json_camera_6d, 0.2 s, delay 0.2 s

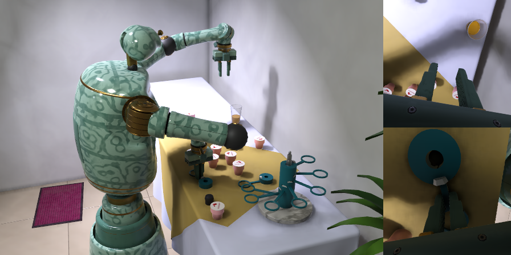R 32 206 1711, 2 90 43, -91 20 -38, 9. L 165 -273 2031, 2 91 42, 98 -10 16, 30. Base. Camera 928, -2 -90 -43
{"right": {"position": [0.032, 0.206, 1.711], "rotation": [0.424, 0.378, -0.823, -0.905, 0.198, -0.375], "gripper": 0.009}, "left": {"position": [0.165, -0.273, 2.031], "rotation": [-0.182, -0.408, 0.894, 0.983, -0.098, 0.156], "gripper": 0.030}, "base": [0.000, 0.000, 0.000]}

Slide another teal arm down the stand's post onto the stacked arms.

{"right": {"position": [0.062, 0.166, 1.674], "rotation": [0.343, 0.396, -0.852, -0.939, 0.164, -0.302], "gripper": 0.000}, "left": {"position": [0.165, -0.273, 2.031], "rotation": [-0.182, -0.408, 0.894, 0.983, -0.098, 0.156], "gripper": 0.030}, "base": [0.000, 0.000, 0.000]}
